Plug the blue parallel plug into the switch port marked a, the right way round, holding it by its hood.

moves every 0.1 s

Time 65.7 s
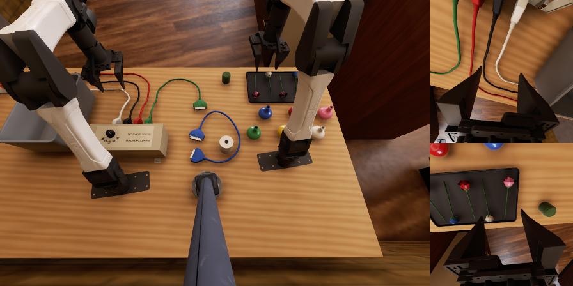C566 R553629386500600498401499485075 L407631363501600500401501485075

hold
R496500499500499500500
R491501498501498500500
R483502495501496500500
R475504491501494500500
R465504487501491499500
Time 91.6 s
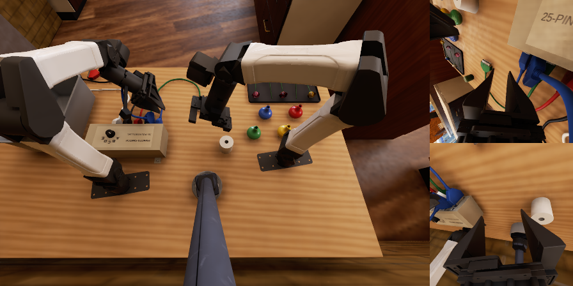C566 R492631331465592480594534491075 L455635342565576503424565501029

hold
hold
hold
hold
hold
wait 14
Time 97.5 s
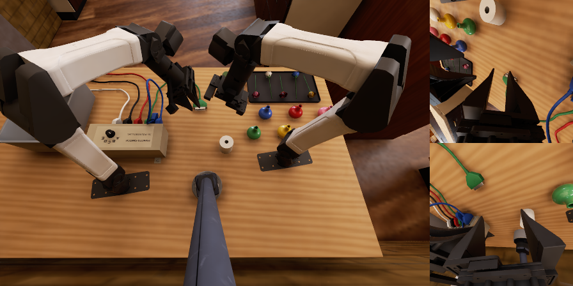C566 R511626348469595494590528466075 L491625338556583503417556499029

R560483530503522495500 L541489497499501481500
R561484526502522494500 L543485499499502484500
R557484520502520494500 L541485499500501488500
R551483515502518495500 L539486499
R539486508502513496500 L534486498499500496500
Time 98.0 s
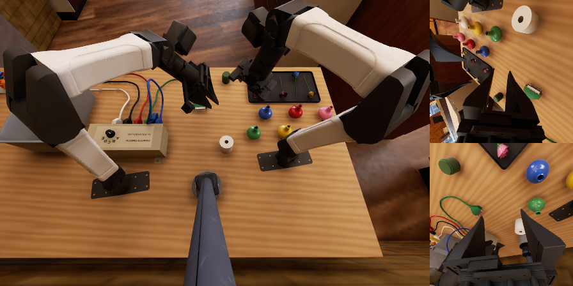C566 R534620357477597504578521441075 L507619337570572502428570500029

R528489504501509498500 L530485499499500498500
R516493502501505499500 L524488499499500499500
L519491500
R504495501
R503495501 L506499500
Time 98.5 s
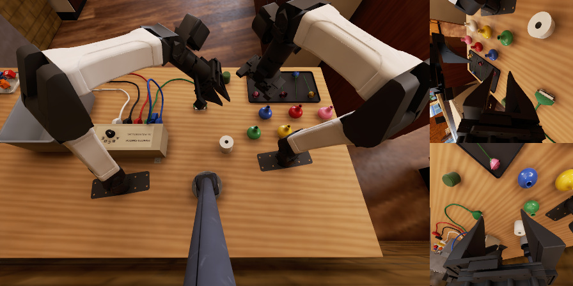C566 R540619357479598505575519436075 L514614337571570501430571499029

hold
hold
hold
hold
hold
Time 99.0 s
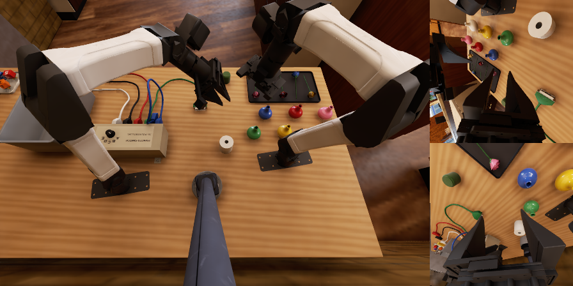C566 R540619357479598505575519436075 L514614337571570501430571499029

hold
hold
hold
hold
hold
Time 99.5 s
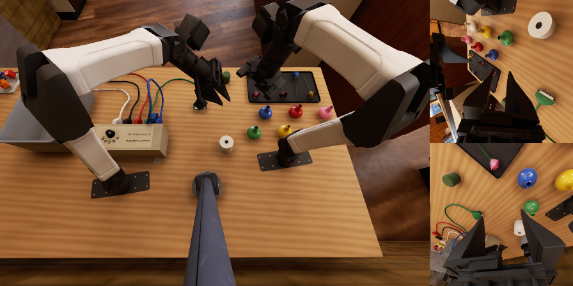C566 R540619357479598505575519436075 L514614337571570501430571499029

done
